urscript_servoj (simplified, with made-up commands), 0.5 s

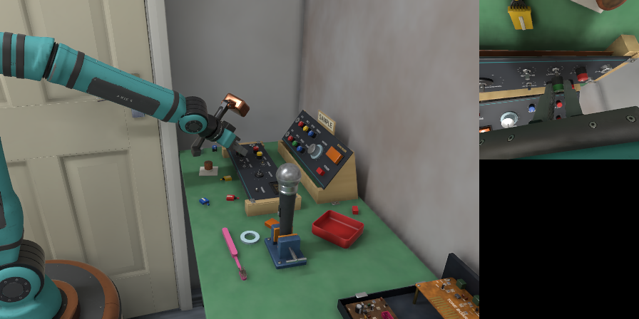R joints -28 -2 121 29 16 -36, 656 349 77, 57 46 -68, -63 78 0, 16. Camera 730 -729 571, -7 90 -44, 100 7 -1
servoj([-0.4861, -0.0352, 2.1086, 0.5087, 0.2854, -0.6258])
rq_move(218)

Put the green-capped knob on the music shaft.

servoj([-0.4861, -0.0228, 2.1243, 0.5589, 0.2615, -0.6782])
rq_move(255)
